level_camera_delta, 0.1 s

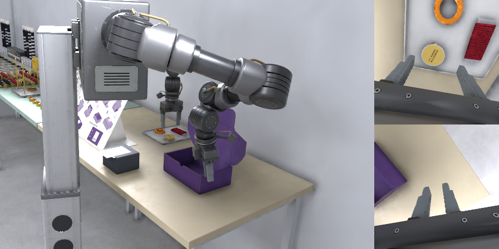R 108 574 1170, 16 98 9, 24 5 -97, 24. L -45 633 1853, 0 100 -1, 80 0 60, 82. Base. Camera 716, 2 32 95, 100 -6 0

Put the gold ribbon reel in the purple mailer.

R500500500 L498539491500500500500 B500500500
